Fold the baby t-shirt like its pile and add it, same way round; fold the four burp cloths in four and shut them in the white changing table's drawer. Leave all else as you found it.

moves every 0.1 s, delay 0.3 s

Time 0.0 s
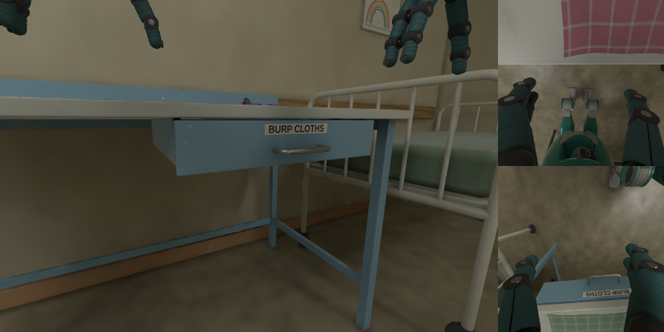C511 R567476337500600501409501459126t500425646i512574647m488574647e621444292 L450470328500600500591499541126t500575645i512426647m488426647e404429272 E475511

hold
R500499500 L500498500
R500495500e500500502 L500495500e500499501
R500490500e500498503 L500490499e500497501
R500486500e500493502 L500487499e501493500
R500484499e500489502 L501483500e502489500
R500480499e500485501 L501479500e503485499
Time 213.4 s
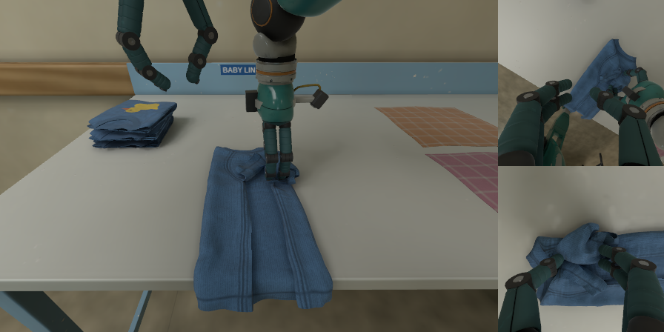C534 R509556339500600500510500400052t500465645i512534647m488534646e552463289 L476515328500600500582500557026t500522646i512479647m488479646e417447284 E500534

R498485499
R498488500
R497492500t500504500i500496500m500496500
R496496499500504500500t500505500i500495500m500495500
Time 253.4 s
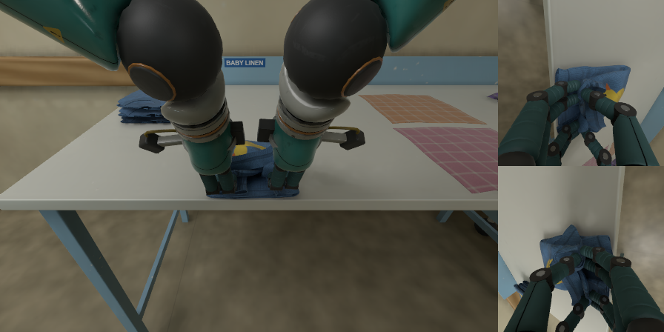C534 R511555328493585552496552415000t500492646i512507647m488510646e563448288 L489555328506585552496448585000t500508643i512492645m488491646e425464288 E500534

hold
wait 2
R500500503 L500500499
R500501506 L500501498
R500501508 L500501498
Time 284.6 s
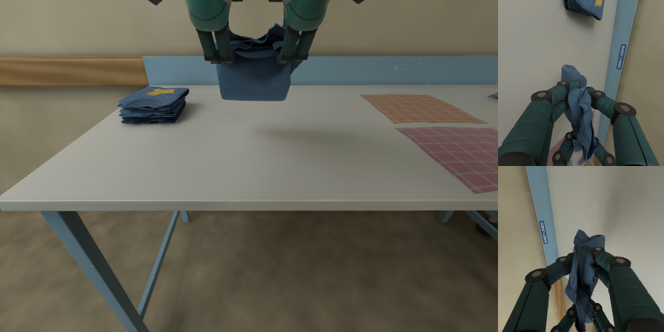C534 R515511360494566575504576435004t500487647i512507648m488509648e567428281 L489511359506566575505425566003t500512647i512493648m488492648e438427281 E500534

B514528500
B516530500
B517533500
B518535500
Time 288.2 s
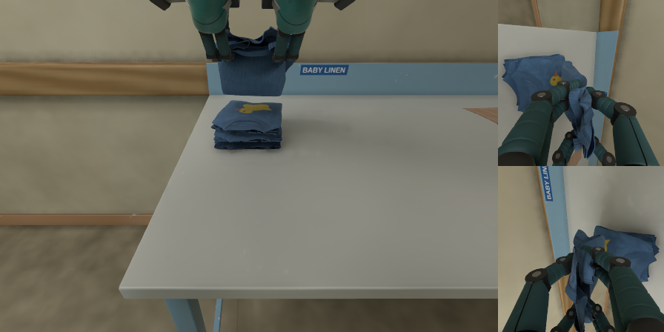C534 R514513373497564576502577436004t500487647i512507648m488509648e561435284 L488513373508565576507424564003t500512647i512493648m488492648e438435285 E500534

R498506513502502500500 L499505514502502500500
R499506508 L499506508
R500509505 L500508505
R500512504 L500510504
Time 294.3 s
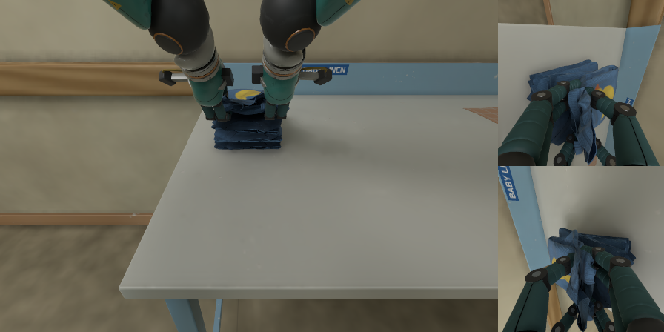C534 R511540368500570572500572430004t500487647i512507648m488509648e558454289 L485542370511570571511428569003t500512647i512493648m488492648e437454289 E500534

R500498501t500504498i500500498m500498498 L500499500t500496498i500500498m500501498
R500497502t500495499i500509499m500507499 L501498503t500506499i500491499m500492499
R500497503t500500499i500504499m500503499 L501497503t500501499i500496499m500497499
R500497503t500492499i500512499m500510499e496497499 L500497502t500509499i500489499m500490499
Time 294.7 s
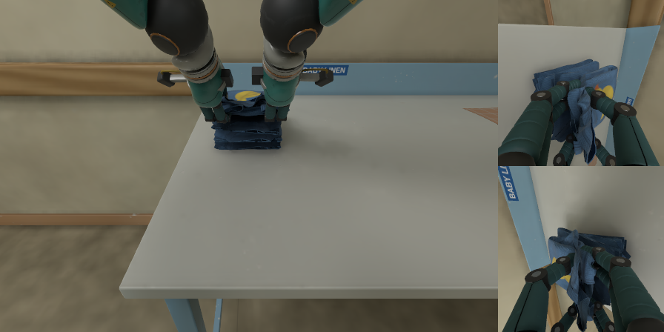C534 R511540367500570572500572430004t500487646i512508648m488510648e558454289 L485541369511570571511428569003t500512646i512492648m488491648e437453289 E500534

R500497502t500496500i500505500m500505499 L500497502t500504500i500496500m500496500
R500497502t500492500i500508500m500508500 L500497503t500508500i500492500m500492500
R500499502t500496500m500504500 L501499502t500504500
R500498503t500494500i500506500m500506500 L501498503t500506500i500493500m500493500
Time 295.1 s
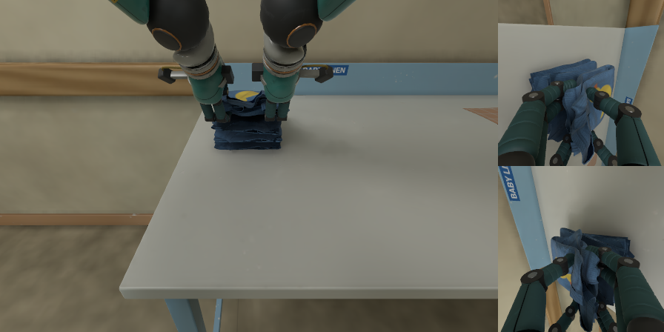C534 R511539368500570572500572430017t500482645i512516646m488517647e558453288 L486540370511570571511428569017t500518645i512484646m488484646e437453289 E500534

R500497502 L500497502
R501498497 L498498497
R503499491 L497499491
R504500488i500501500 L497500489
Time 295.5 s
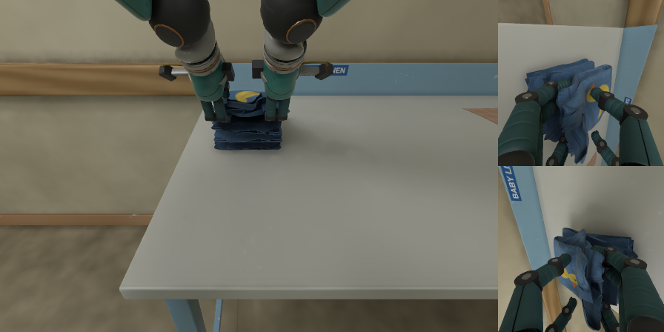C534 R511538369500570572500572430030t500476645i512523646m488523646e558453288 L486539371511570571511428569030t500524645i512477646m488477646e438453288 E500534

R504500488 L496500488
R504500488 L495500487
R504500487 L495500487e492494499
R504500486 L496500486e493494499
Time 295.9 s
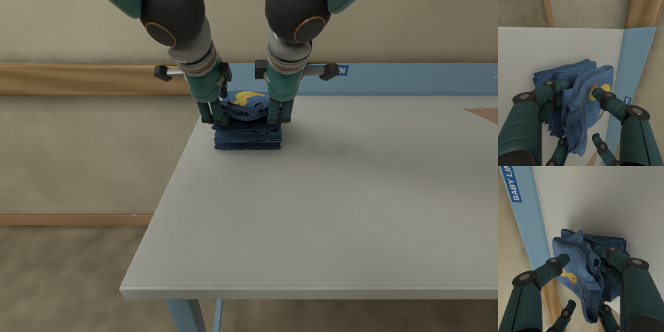C534 R513538365500570572500572430034t500474645i512525646m488525646e560451288 L485539368511570571511428569034t500526645i512475646m488475646e435451288 E500534

R504501485 L496500485e492495498
R505499484 L495498484
R505499482e506492498 L495499482
R505500480e505492498 L495500480
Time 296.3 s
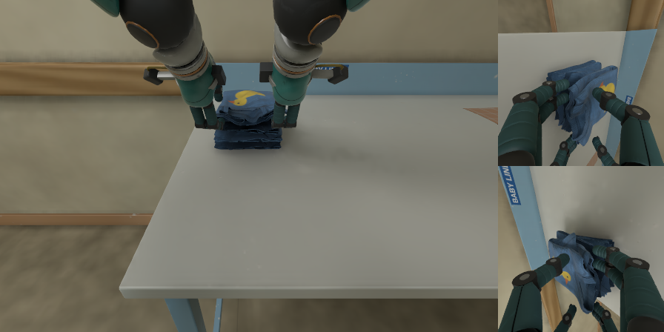C534 R514538359500570572500572430034t500474645i512525646m488525646e563449288 L483539361511570571511428569034t500526645i512475646m488475646e431449288 E500534

R505499480 L496498480
R504497481 L495497482
R503499483 L496500483
R502499490 L497500490
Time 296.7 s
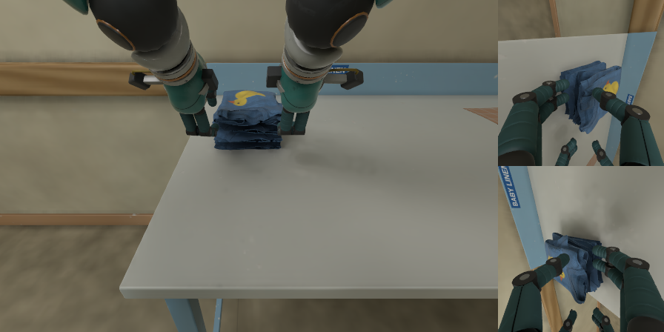C534 R516537351500570572500572430034t500474645i512525646m488525646e566446287 L481538353511570571511428569034t500526645i512475646m488475646e427447286 E500534

hold
L500500500
hold
R500499500t500504500i500496500m500496500 L501499500t500496500i500504500m500504500
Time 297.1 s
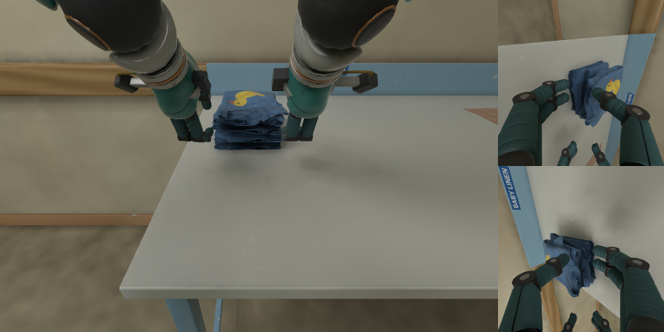C534 R518537345500570572500572430034t500474645i512525646m488525646e569444286 L479538348511570571511428569034t500526645i512475646m488475646e423446285 E500534

R498495501t500512500i500488500m500488500 L502494500t500488500i500512500m500512500
R496489503t500512500 L504488500e504488498
R495486504t500502500i500499500m500499500 L505484501t500498500i500502500m500502500e505485497
R496485503t500505498i500496499m500496499 L506483501t500495499i500504499m500504499e504486497
R495488504t500501500i500499500m500499500 L505487501t500499500i500501500m500501500e504490498
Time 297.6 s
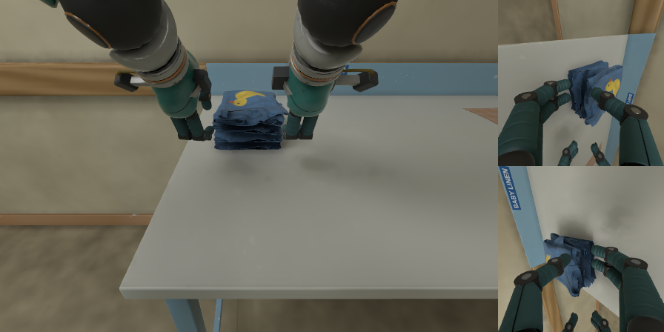C534 R517536346500570572500572430026t500479646i512521647m488521647e569443286 L480537348511570571511428569026t500521645i512479647m488479647e423446285 E500534

R495493506t500505499i500496499m500496499 L505491502t500495499i500504499m500504499
R494496513t500506498i500495498m500495498 L506495511t500494498i500505499m500505499
R494499521t500507497i500494498m500494498e489503502 L506499521t500499500i500501500m500501500
R494501529t500498501i500501501m500501501e486507504 L506502532t500498500i500502500m500502500
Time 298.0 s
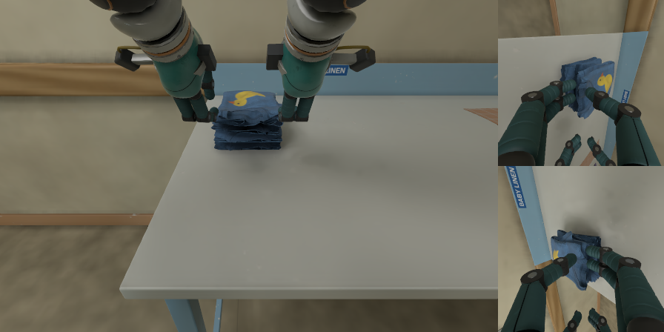C534 R515530347500570572500572430012t500486645i512515646m488515646e568440285 L482530348511570571511428569012t500514645i512485646m488485646e425440284 E500534

R494501534t500499501i500501501m500501501e486511504 L506501538t500502501i500499501m500499501
R496502530t500496502i500503501m500503501 L506501535t500498499i500502499m500502499
R497500523t500501500i500499500m500499500 L505500527t500502501i500500501m500500501
R499506513t500499500i500501500m500501500 L502507514
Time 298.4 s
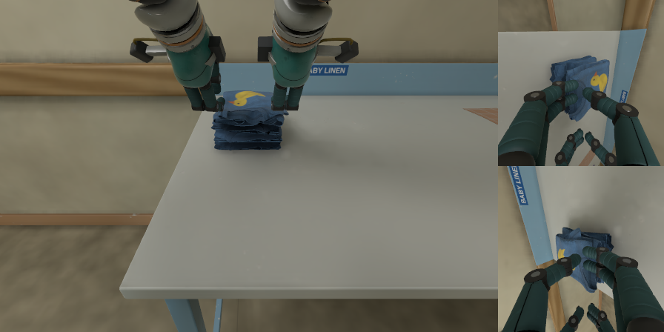C534 R513529356500570572500572430003t500491643i512511645m488511645e564441286 L484529357511570571510428569006t500511644i512488646m488488646e429441285 E500534

R499510505t500503499i500498499m500498499 L500511506i500499501e506509503
R500515502t500505498i500496499m500496499 L500516502e505511503
R500518501t500506498i500495499m500495499 L500519501
R500518501i500496499m500496499 L500520501
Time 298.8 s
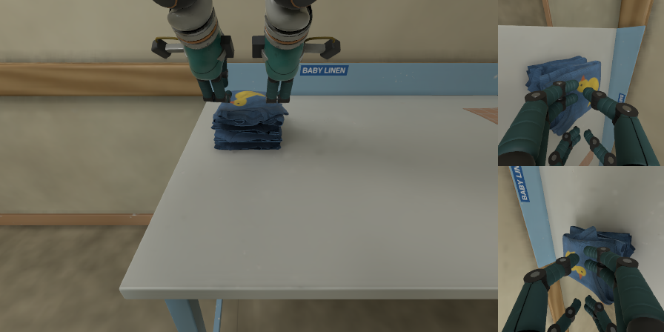C534 R511531366500570571500571430006t500489644i512512646m488512646e560446287 L486531368511570571511429569007t500512645i512488647m488488647e435445287 E500534

R500516501t500494503i500503502m500503502 L500517501
R500509501 L500510500
R500502500 L500503500m500499500
R500491501i500503501m500503501 L500492502i500499500
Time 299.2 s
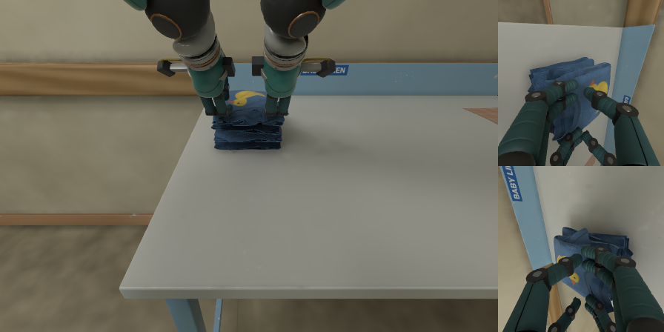C534 R511538367500570572500572430000t500494643i512508645m488508645e559452288 L486538369511570571511428569008t500513645i512488647m488488647e437451288 E500534

R500482504t500499500m500503501e499485498 L500482504m500497500e501485498
R500479506 L500477505m500497500e502482497
R501483506m500501500 L500481507m500499500e503487498
R501491514501501500500i500499500 L501490516501499500500e508500501
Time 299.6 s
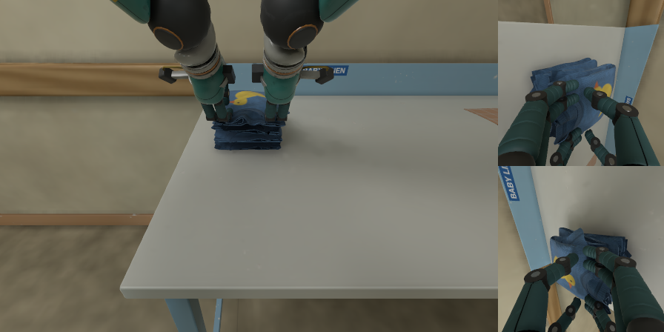C534 R511539367500570571500571430006t500487646i512511647m488511646e559453289 L486539369511570571511428569007t500513645i512488647m488490646e437452289 E500534

R501497525503501500500m500499500 L504498527503499500500e514512503
R502500536504500500500 L506501539504499500500e523523504
R503501541504500500500 L506501545504499499500e528533503
R503499537504501500500 L507499541504499499500
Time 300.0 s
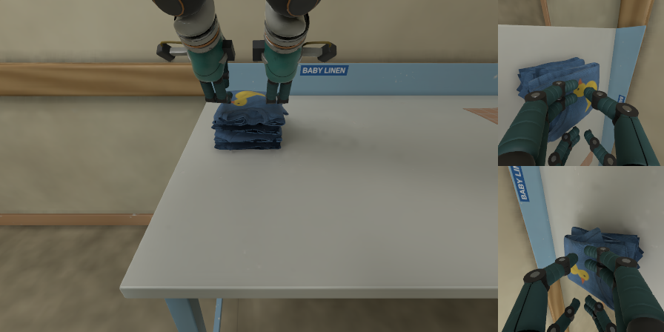C534 R512531371500569572499572431008t500487646i512512647m488513647e558449288 L486531374511569571510428569008t500513645i512488647m488487646e438448288 E500534

R502499528504501500500i500501500 L505499531503499499500
R501504517 L503505518502499500500
R500507509 L501508509
R499512504 L500513505
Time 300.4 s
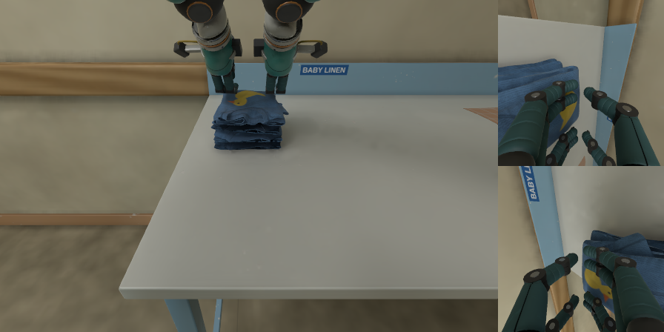C534 R513531387501565576499576435008t500487646i512511647m488512647e552459289 L489531391510565575509424565008t500513645i512488647m488487646e449460289 E500534

R499515502 L499517503
R499517502 L500518502
R500514503 L501515503
R500509501 L500510502
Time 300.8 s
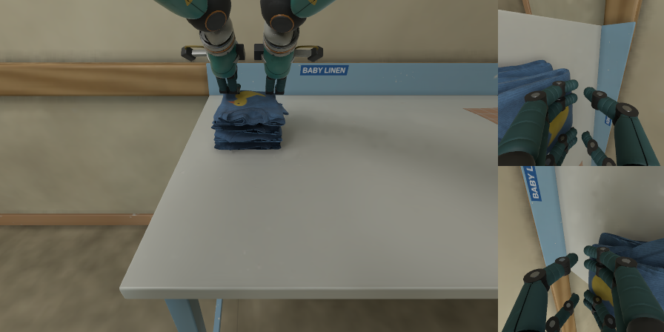C534 R513534392502564577498577436008t500487646i512512647m488512647e548467288 L489535396509564576508423563008t500513645i512488647m488487646e455472288 E500534

Rm500501500 L500506500
Rm500503500 Lm500498501
Li500497501
Rm500505501 Li500496502m500496502
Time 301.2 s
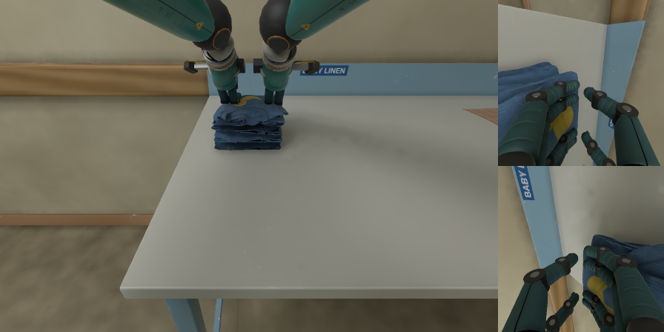C534 R513540393501564577498577436007t500487646i512512647m488510646e545474288 L489540397509564576508423563006t500513645i512490646m488490646e459481286 E500534

Li500495502
R500500501m500506502 L500503501i500494502m500495502
R500493499m500507502 L500496499i500494502m500494502
R500486497 L500488497i500493502
R501480496m500506502 L500481495m500494502
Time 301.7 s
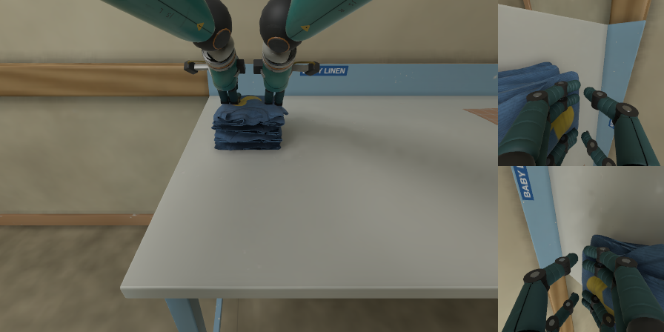C534 R513540393501564577498577436007t500487646i512512647m488509645e545474288 L489540397509564576508423563005t500513645i512491646m488491646e459481286 E500534

R501477493t500496500i500504500m500508501 L499478493t500504500i500492501m500493501
R502479489496500500500t500489500i500511500m500510500 L497479488497499500500t500511500i500490499m500490499
R503483485493500500500m500507499 L496482483493498500500i500493499m500493499
R506484479491500500500 L494483477491497500500
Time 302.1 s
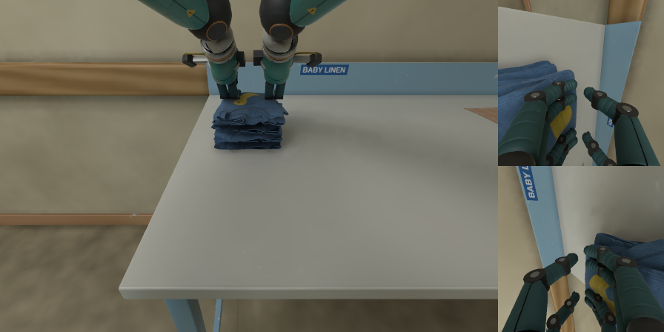C534 R513535391501564577498577436009t500487646i512512647m488515647e548466288 L490536395509564576508423563010t500513645i512486648m488486648e454471288 E500534

R508484473491500500500e520466497 L491483471491497501500
R510484468491499500500 L488483465491497501500
R511486465491499500500 L487484461491498501500
R512486463491500500500 L486485460491498501500e479462490
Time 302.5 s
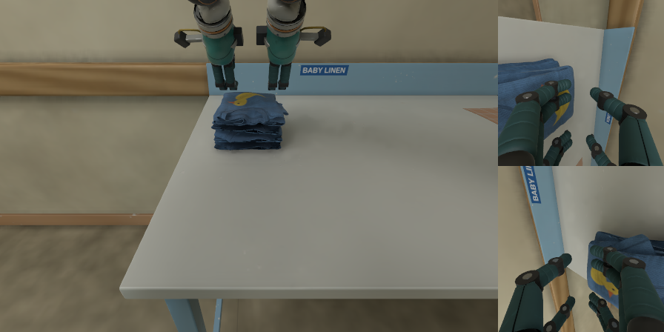C534 R514527385501570572499572430029t500477646i512522647m488523647e555455288 L488527388507570571506428569029t500523645i512477647m488478647e448456289 E500534

R513486463491500500500 L486485459491497501500
R513487463491500500500 L486486459491497501500
R512488465491500501500 L486487462491497500500
R510489469491500501500 L488488466491497500500
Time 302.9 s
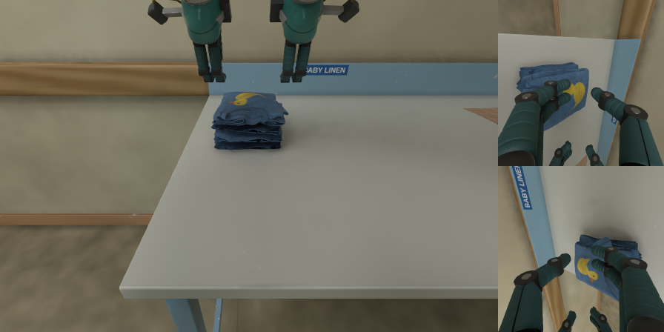C534 R519519370501578563499563422030t500476646i512523647m488523647e566440286 L483520372504578562504437578030t500524645i512477647m488477647e438439286 E500534

R508490475491500500500e513486491 L490490471491498501500
R505494485e505491494 L494493483494499501500
L498498495
R500501500499500500500
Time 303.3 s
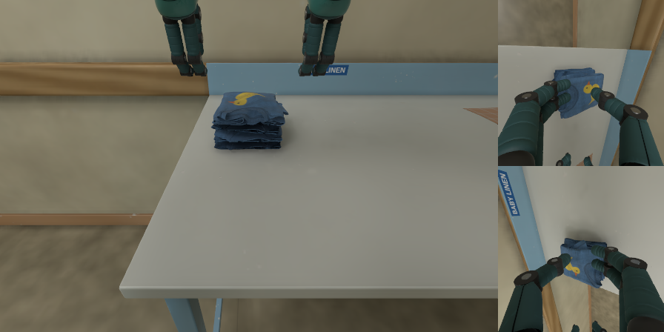C534 R524514354500585552499552415030t500476646i512523647m488523647e576431281 L477514355501585552501448585030t500524645i512477647m488477647e429427280 E500534

hold
hold
hold
hold
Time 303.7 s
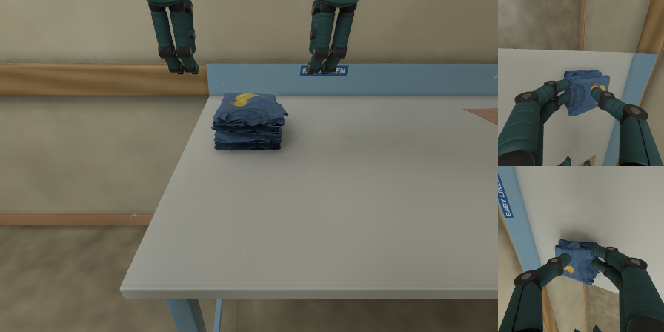C534 R525513350500588548500548412030t500476646i512523647m488523647e577429279 L475513351500588548500452588030t500524645i512477647m488477647e427426279 E500534

hold
B500498500
B499496500
B499495500
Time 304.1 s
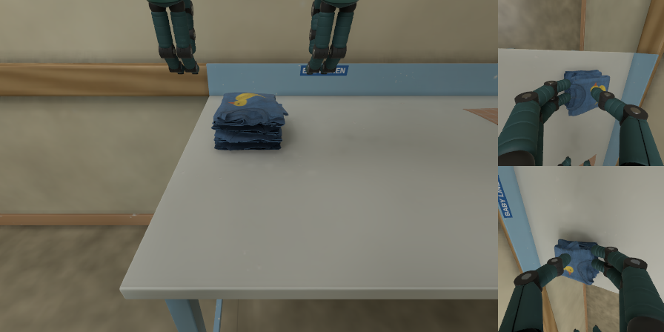C534 R525513350500588548500548412030t500476646i512523647m488523647e577429279 L475513351500588548500452588030t500524645i512477647m488477647e427426279 E500534

B499494500
B498492500
B497490500
B497488500
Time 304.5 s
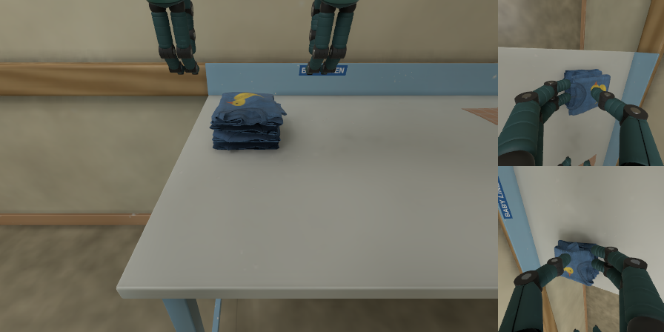C534 R525513350500588548500548412030t500476646i512523647m488523647e577429279 L475513351500588548501452588030t500524645i512477647m488477647e427426279 E500534

B497486500
B497485500
B497484500
B497482500
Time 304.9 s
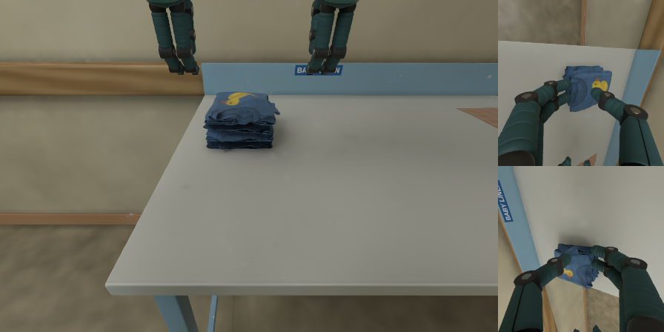C534 R525513350500588548500548412030t500476646i512523647m488523647e578429279 L475513351500588548500452588030t500524645i512477647m488477647e427426279 E500534

B496480500
B495479500
B495478500
B495476500
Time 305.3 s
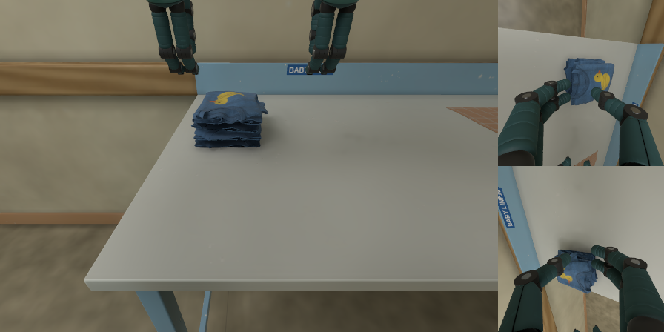C534 R525513350500588548500548412030t500476646i512523647m488523647e578429279 L475513351500588548500452588030t500524645i512477647m488477647e427426279 E500534

B495475500
B494474500
B494473500
B494471501
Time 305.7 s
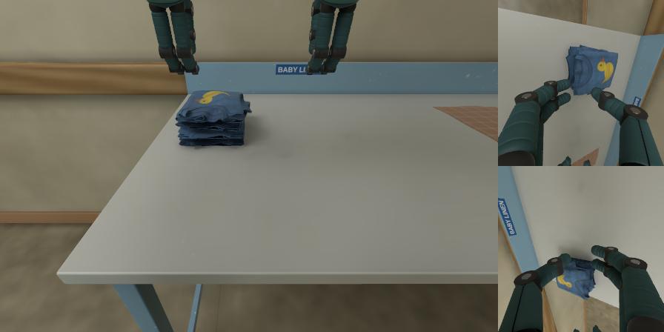C534 R525513350500588548500548412030t500476646i512523647m488523647e578429279 L475513351500588548500452588030t500524645i512477647m488477647e427426279 E500534

B494470501
B493468500
B493468500
B493467500
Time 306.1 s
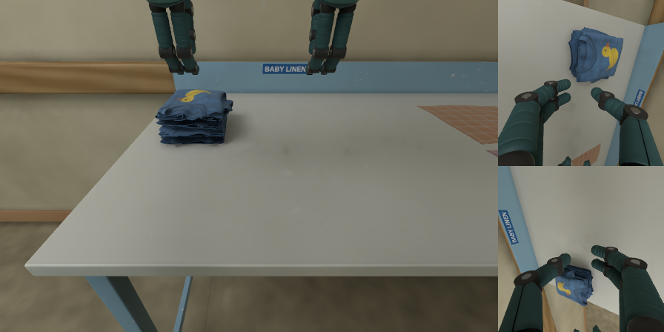C534 R525513350500588548500548412030t500476646i512523647m488523647e578429279 L475513351500588548500452588030t500524645i512477647m488477647e427426279 E500534

B493466500
B492465500
B492464500
B492463500
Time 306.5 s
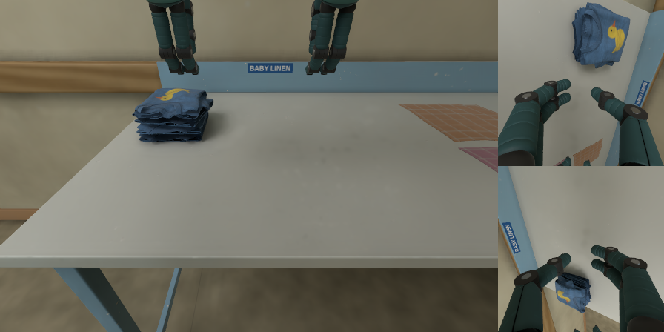C534 R525513350500588548500548412030t500476646i512523647m488523647e577429279 L475513351500588548501452588030t500524645i512477647m488477647e427426279 E500534

B492462500
B492462500
B492461500
B492460500
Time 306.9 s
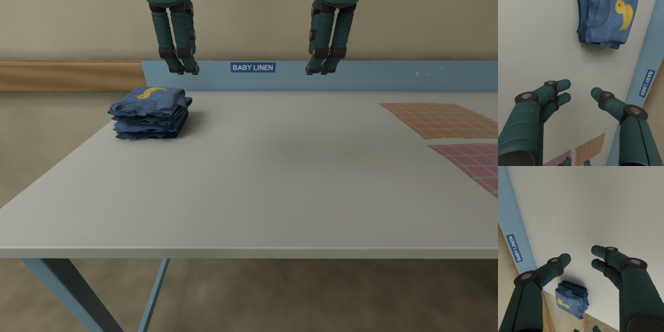C534 R525513350500588548500548412030t500476646i512523647m488523647e577429279 L475513351500588548501452588030t500524645i512477647m488477647e427426279 E500534

B492460500
B491460501
B491460501
B491460500
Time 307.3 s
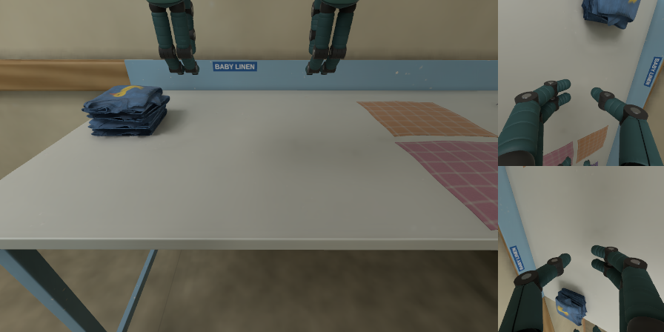C534 R525513350500588548500548412030t500476646i512523647m488523647e578429279 L475513351500588548500452588030t500524645i512477647m488477647e427426279 E500534

B491460500
B492459500
B492459500
B491459500
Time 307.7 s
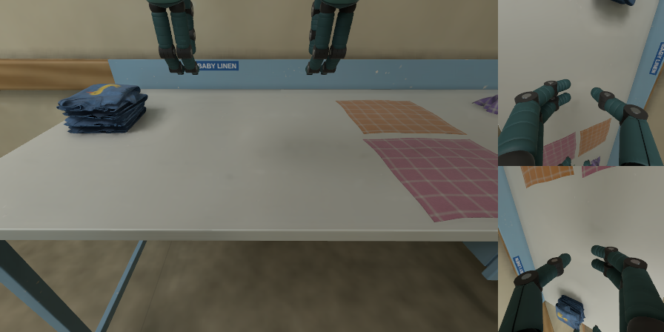C534 R525513350500588548500548412030t500476646i512523647m488523647e577429279 L475513351500588548500452588030t500524645i512477647m488477647e427426279 E500534

B491460500
B491460500
B491460500
B492460500
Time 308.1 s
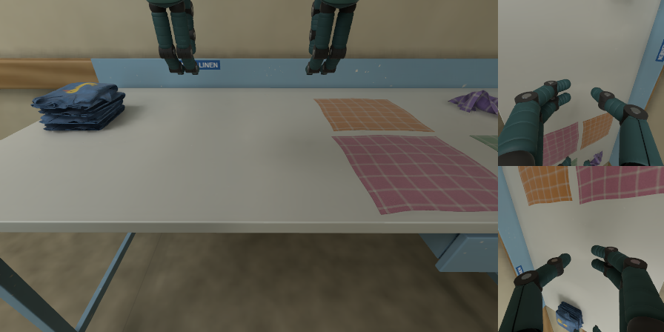C534 R525513350500588548500548412030t500476646i512523647m488523647e577429279 L475513351500588548501452588030t500524645i512477647m488477647e427426279 E500534

B492460500
B492461500
B492462501
B492462501
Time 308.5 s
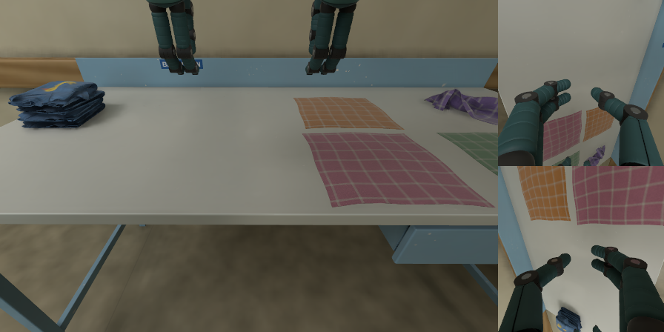C534 R525513350500588548500548412030t500476646i512523647m488523647e577429279 L475513351500588548500452588030t500524645i512477647m488477647e427426279 E500534

B492463500
B492464500
B492465500
B492465500
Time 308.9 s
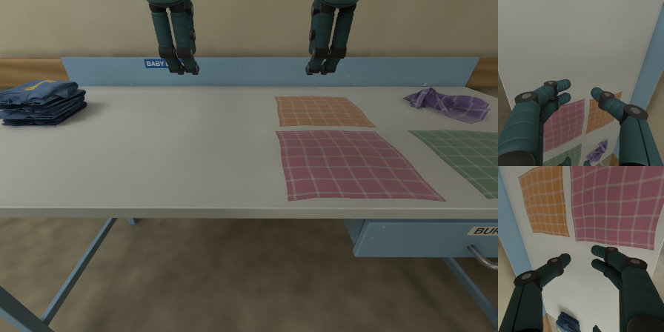C534 R525513350500588548500548412030t500476646i512523647m488523647e577429279 L475513351500588548500452588030t500524645i512477647m488477647e427426279 E500534

B493466500
B493467500
B493468500
B494469500
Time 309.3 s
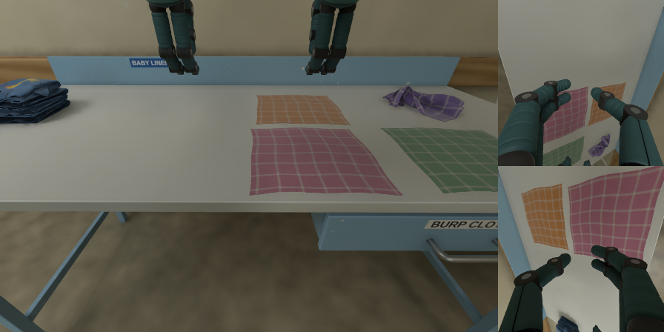C534 R525513350500588548500548412030t500476646i512523647m488523647e578429279 L475513351500588548500452588030t500524645i512477647m488477647e427426279 E500534

B494471500
B494472500
B494473500
B495474500
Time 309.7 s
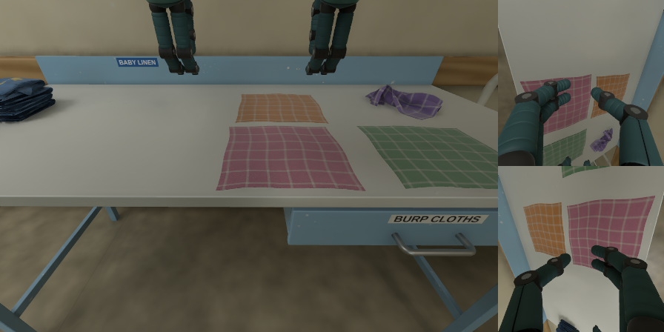C534 R525513350500588548500548412030t500476646i512523647m488523647e577429279 L475513351500588548501452588030t500524645i512477647m488477647e427426279 E500534

B495476500
B495477500
B495479500
B496480501
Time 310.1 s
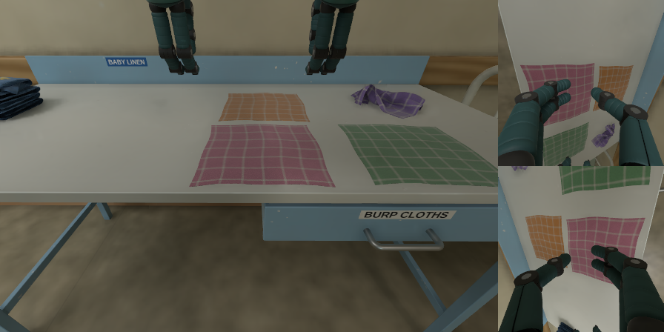C534 R525513350500588548500548412030t500476646i512523647m488523647e577429279 L475513351500588548501452588030t500524645i512477647m488477647e427426279 E500534

B496481501
B496482500
B496484499
B497486500
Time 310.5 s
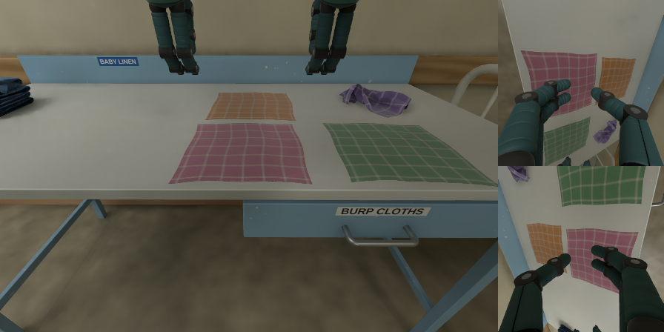C534 R525513350500588548500548412030t500476646i512523647m488523647e577429279 L475513351500588548501452588030t500524645i512477647m488477647e427426279 E500534

B498488500
B498490500
B498491500
B498493500
